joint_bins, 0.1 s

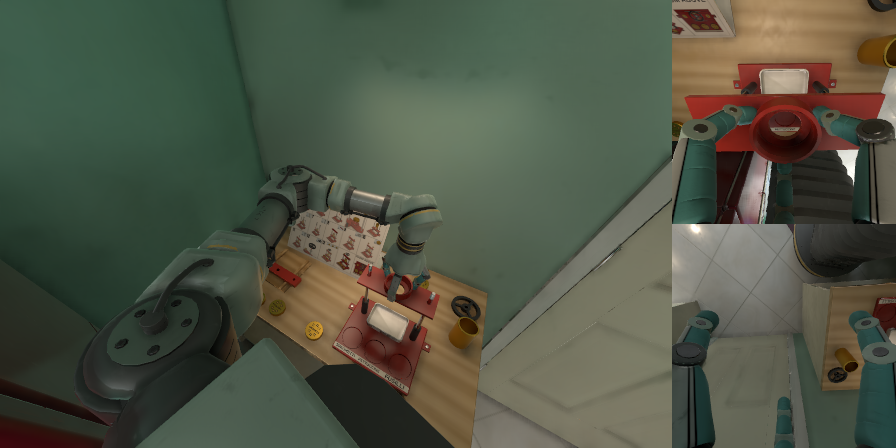R joints 80 59 -66 124 -136 134 126, 399 -289 338, 0 0 -100, 37 93 0, 142, tips 0 -82 147, 71 41 147, -71 41 147. L joints 82 41 -89 110 -131 107 -14, 466 188 230, 0 0 -100, 66 -75 0, 66, tips 0 42 146, 35 -20 146, -36 -20 146. Torso joints 458. Base. Head 44 39. Camera 89 58 744, 56 53 -64, 69 -72 0

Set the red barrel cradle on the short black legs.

128 128 128 128 128 128 128 255 128 128 128 128 128 128 128 128 128 121 127 126 124 124 121 130 92 128 128 128 128 128 128 128 128 128 128 128 128 128 128 128
